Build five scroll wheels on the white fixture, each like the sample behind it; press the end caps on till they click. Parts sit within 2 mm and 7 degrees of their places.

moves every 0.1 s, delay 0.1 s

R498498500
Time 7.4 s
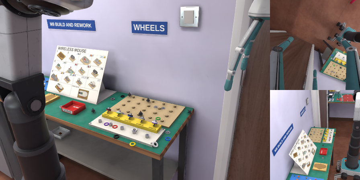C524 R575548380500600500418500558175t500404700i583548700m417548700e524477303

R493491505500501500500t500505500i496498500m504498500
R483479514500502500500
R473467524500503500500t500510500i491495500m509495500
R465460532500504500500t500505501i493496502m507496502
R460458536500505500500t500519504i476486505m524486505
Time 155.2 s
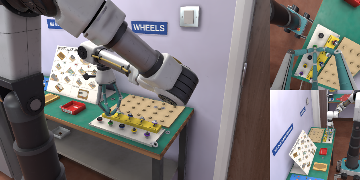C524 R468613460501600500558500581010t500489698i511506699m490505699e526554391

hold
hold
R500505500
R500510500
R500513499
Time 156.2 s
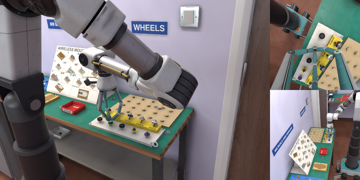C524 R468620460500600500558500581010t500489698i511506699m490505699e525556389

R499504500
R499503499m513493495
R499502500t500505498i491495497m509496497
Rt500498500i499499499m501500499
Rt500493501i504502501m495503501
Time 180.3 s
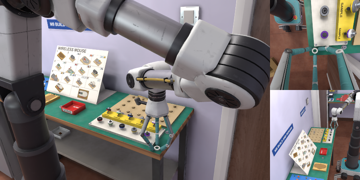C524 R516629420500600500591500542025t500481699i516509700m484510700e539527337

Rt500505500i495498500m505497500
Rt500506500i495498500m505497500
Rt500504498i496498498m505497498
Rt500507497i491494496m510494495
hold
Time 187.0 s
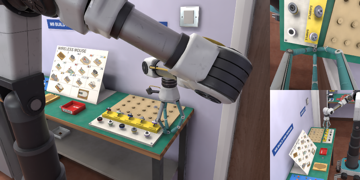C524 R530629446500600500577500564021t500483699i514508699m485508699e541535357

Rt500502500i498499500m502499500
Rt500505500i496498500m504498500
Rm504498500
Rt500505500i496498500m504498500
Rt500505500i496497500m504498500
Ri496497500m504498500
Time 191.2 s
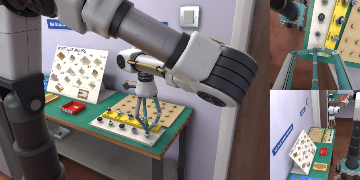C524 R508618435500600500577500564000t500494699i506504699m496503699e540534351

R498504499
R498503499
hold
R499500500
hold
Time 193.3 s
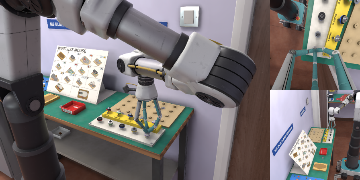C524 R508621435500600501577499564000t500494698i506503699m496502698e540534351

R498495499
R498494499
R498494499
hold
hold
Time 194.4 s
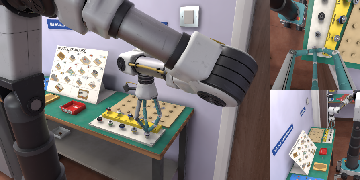C524 R508620435500600500577500564000t500494698i506504699m496503698e540534351

Rt500504497i492494495m507496495
Rt500491501i507503500m492504501
Rt500489501i509505501m490506501
R499499500t500490502i510506502m490506502
Rt500496501i505503501m495503501
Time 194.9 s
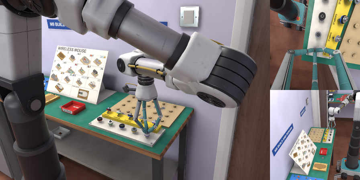C524 R508621435500600500577500564011t500487699i510505698m490505698e540534351

Ri501501500
Rt500501500
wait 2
R500489503500499500500t500499500
R502479509500497500500
R507475524500493500500
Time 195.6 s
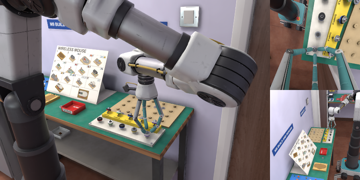C524 R508619436500600500576500564021t500483699i515509699m485508699e540534352

R512479539500489500500
R516484552500487500500
R518489558500486500500
R519492559500486500500
R519494559500486499500
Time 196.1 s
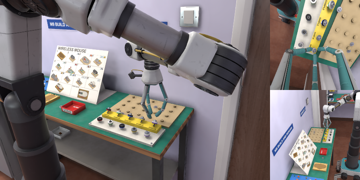C524 R515612454500600500565500576021t500483699i515509699m485508699e542535365

R519497559500486499500e496500549
R518499560500486499500e495497550
R519501560501486500500
R518503559501486500500
R517507554501487499500
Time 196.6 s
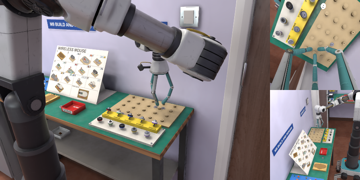C524 R524612480499600499547501588021t500483699i515509699m485508699e541535388

R515510547501488499500
R510513532501492499500
R505515517
R501513507
R499510501
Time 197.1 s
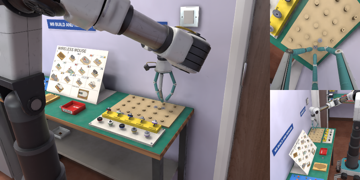C524 R530617495500600500535500594021t500483699i515509699m485508699e536535404

R499505500
hold
R499500500500500500500
hold
hold
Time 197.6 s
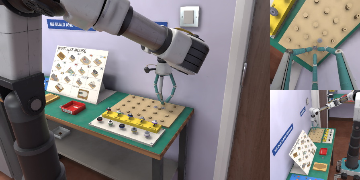C524 R530620496500600500535500594021t500483699i515509699m485508699e535537404

hold
R498504499
R498510499
R498515499
R499515500
R499512500
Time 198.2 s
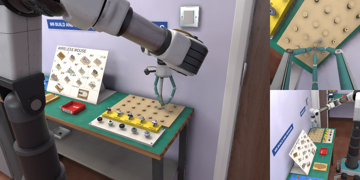C524 R530623496500600500535500594021t500483699i515509699m485508699e534538404

R499508500
R498504500
hold
hold
Rt500503500i498499500m502499500
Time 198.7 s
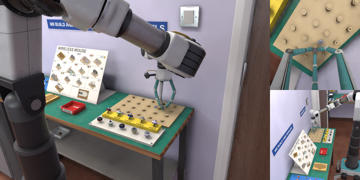C524 R530626496500600500535500594021t500483699i515509699m485508699e533539405

Rt500505500i496498500m504498500
Rt500505500i496498500m504498500
Rt500505500i496497500m504498500
Rt500505500i496497500m504498500
Rt500505500i496497500m504498500
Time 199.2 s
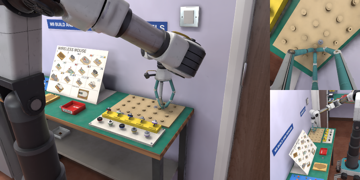C524 R530627496500600500535500594009t500489699i510506699m490506699e533539405

Rt500505500i496498500m504498500
Rt500505500i500501500m499500500
Rt500503498i495497498m505497498
Rt500507497i490494496m511494496
Rt500509496i486492494m514492494
Rt500510496i486492494m514492494
hold
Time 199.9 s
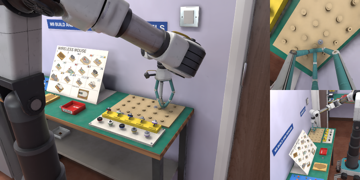C524 R530626496500600500535500594000t500496698i506504699m494503699e533539405

hold
R499499500500499500500
R500499501
R500498501
R500496502
R500487501
R498475499
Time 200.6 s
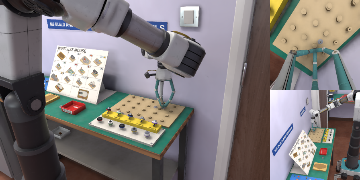C524 R531626496500600500534500594000t500495698i506504699m494503699e533539405

R491465488e513488488
R483461475e517488477
R475466461e518491467
R469472452e516495461
R465480447e514498459
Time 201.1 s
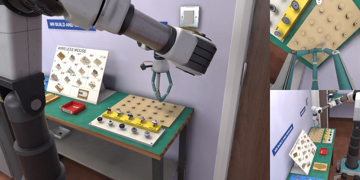C524 R525612488500600501534499594000t500496698i506504699m494503699e538535398

R464484445e511499460
R463489444e509499460
R463491444
R462494444
R463497445
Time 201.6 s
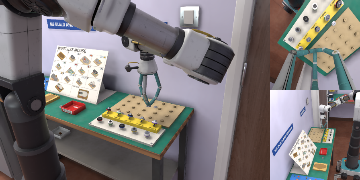C524 R509607465500600501534499594000t500496698i506504699m494503699e542535381

R464501448
R468505453
R476509464
R484512477
R491512489
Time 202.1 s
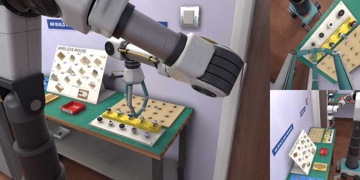C524 R495609445500600500534500594000t500496698i506504699m494503699e541536367

R495510496
R498506499
hold
hold
hold
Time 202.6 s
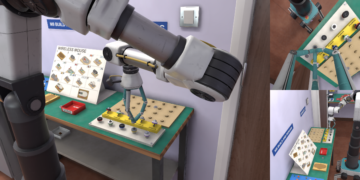C524 R494612443500600500534500594000t500496698i506504699m494503699e540538365

R499504500
R499509499
R499513499
R498512499
R498510500
R499508500
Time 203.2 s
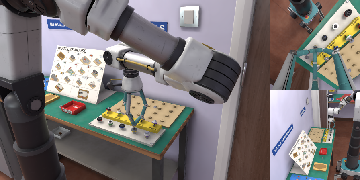C524 R494616443500600500534500594000t500496698i506504699m494503699e539539364

R499506500
R499505500
R498504500
R499503500
R499502499
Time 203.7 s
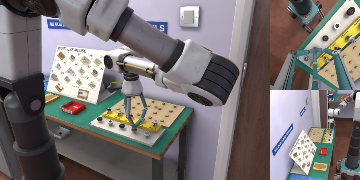C524 R494619443500600500534500594000t500496698i506504699m494503699e539540364

hold
hold
hold
R499501500t500513495i482490492m518490492
R499504500t500523490i470482484m530483484
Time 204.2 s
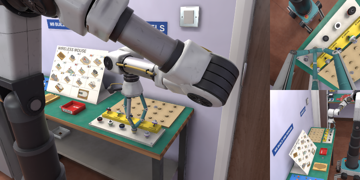C524 R494620443500600500534500594000t500496698i506504699m494503699e538541364

R499506500t500531484i460477475m540477475
R499508500t500532484
R499510500
R499512499e500500499
R499514499
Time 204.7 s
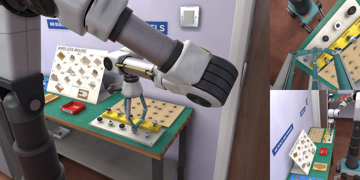C524 R494621443500600500534500594000t500496698i506504699m494503699e538541364

R499515499
hold
hold
R499511499
R499507499
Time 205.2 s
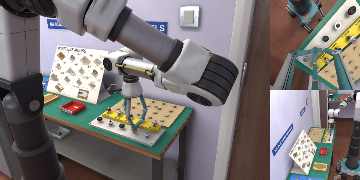C524 R494621443500600501534499594000t500495698i506503698m494503698e539540364

R499503499
R499500499
R499498499
R499496499
R499495500
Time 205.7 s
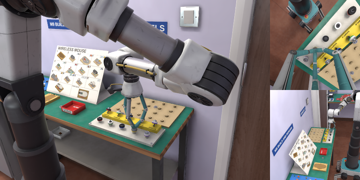C524 R494620443500600500534500594000t500496698i506504699m494504699e539540364

R499494500
hold
hold
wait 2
R498500499
R498502499
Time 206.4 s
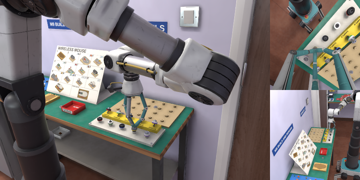C524 R494619443500600500534500594000t500496698i506504699m494504699e539540364

R498503499
R499503500t500531484
R499502500t500521490i470482483m530483483
Rt500503498i491494495m509495495
Rt500489501i506503500m494504500
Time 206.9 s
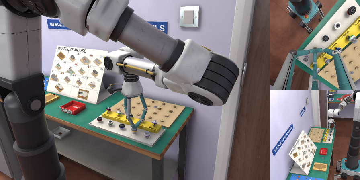C524 R494620443500600500534500594000t500496698i506504699m494503699e539540364

Rt500487502i509505501m491505501
Rt500489502i510506502
Rt500496501i505503501m495503501
hold
Rt500501500
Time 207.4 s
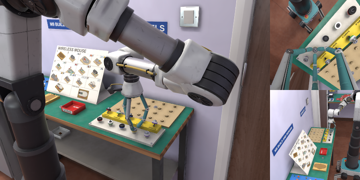C524 R494621443500600500534500594021t500483700i515508699m486508700e539540364

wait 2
R501488504t500499500
R504478511t500499500
R511474528
R517479544
R523485557
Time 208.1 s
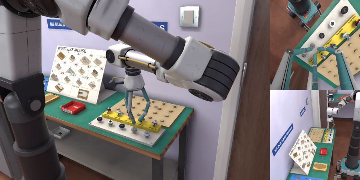C524 R497614449500600500534500594021t500483700i515508699m486508700e540539367

R525489562
R526493564e497495546
R526496563
R527498564
R527501563
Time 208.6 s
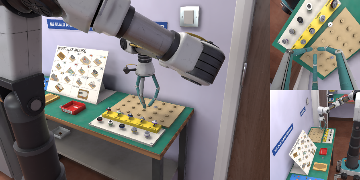C524 R509611475499600499534501594021t500483700i515508699m486508700e539538387

R525505561
R523509556
R516514541
R510516524
R504516510
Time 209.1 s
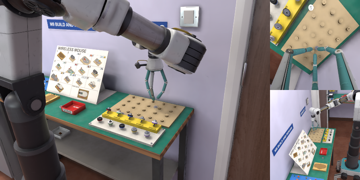C524 R520615498499600499534501594021t500483700i515508699m486509700e534537407

R501511503
R499507500
hold
hold
hold
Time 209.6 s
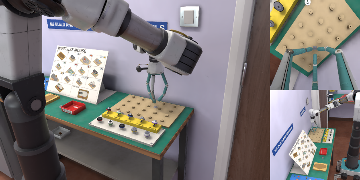C524 R521620500500600500534500594021t500483700i515508699m486509700e532539409

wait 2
R499504500500501499500
R499511500
R498515499
R498515499e497503501
R498512500
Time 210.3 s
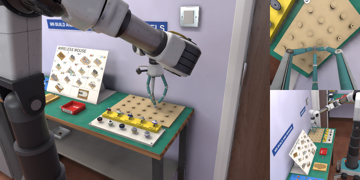C524 R521623500500600500535500594021t500483700i515508699m486509700e531540409

R499508500
R499504500
hold
hold
Rt500503500i498499500m502498500
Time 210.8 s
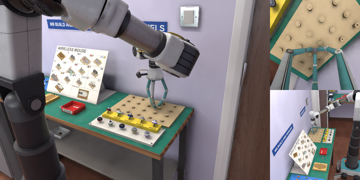C524 R521627500500600500535500594021t500483700i515508699m486509700e530541409

Rt500506500i496498500m504497500
Ri496498500m504497500
Rt500506500i496498500m505498500
Rt500506500i496498500m505498500
Rt500506500i496498500m505498500
Rt500506500i496498500m504497500
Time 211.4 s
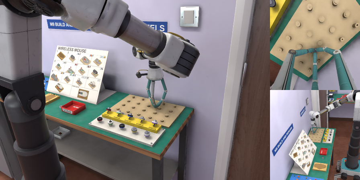C524 R521627500500600500535500594007t500491700i509505699m491505700e530541409

Rt500503498i496498498m504497498
Rt500509497i489494496m511494496
Rt500510496i488493495m513493495
Rt500510496i487493495m513492494
Rt500511496i486492494m514491494
Rm515491494
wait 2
R498490498
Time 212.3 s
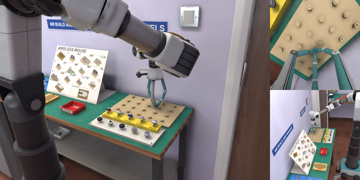C524 R521626500500600500535500594000t500496699i507504699m494503699e530540409

R496479496
R489468487
R479464475
R470467463
R465472456e515497470
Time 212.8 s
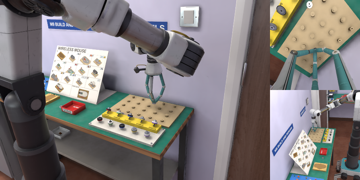C524 R518618496501600500535499594000t500496699i507504699m494503700e533539405

R462478453
R461483451
R460487450
R459490449
R459492449
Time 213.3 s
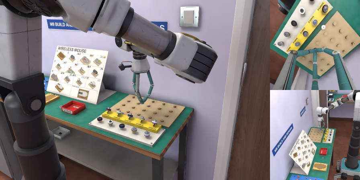C524 R502609477501600501535499594000t500496699i507504699m494503700e537539392

R459496450
R462500453
R466504458e498507479
R474508469
R483511481
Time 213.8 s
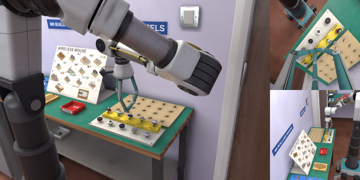C524 R485608456501600500535499594000t500496699i507504699m494503700e536543382

R492512491
R496510497
R499506499
hold
hold
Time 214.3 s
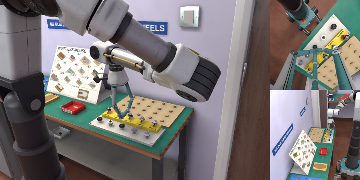C524 R481612452501600500535500594000t500496699i507504699m494503700e535546379

hold
R499504499
R499508499
R499511498
R499511499
